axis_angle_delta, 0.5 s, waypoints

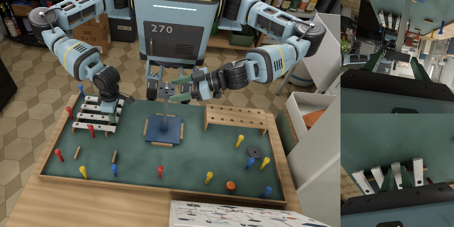R 459 -206 886, 0 0 -100, 100 0 0, 19. L 469 32 1083, 1 -91 -41, 100 1 0, 72. Base. Camera 1061 30 1630, -66 -1 -75, -8 99 7

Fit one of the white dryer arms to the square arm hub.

right position: -0.2 1.9 3.9; rotation: 0.01 0.01 -1.00 8.1; gripper: 0.9
left position: 0.0 4.5 1.5; rotation: 0.89 0.26 0.38 1.3
base: 0.0 0.0 0.0
